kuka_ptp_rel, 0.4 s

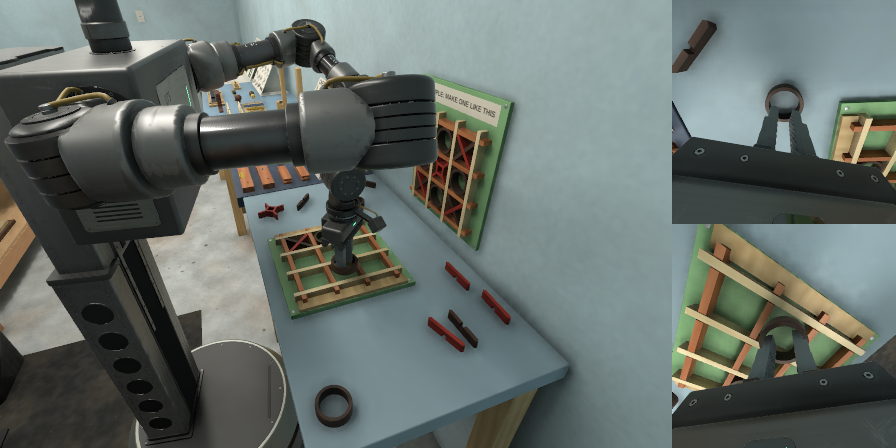R joints 97 13 -113 116 -68 -4 47, 433 -103 59, 0 0 -100, -58 -82 0, 24. L joints 99 29 -118 102 -65 2 -23, 526 229 60, 0 0 -100, -10 -100 0, 16. Torso joints 720. Base. Camera 335 -702 563, 11 83 -55, 99 -16 -3

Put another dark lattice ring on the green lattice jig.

R: PTP_REL {A1 -0.48, A2 0.02, A3 -0.22, A4 -0.41, A5 0.18, A6 -0.38, A7 -0.43}
R: GRIP(26.9)
L: PTP_REL {A1 -1.51, A2 -0.44, A3 -0.33, A4 -1.17, A5 0.76, A6 -0.95, A7 -0.63}
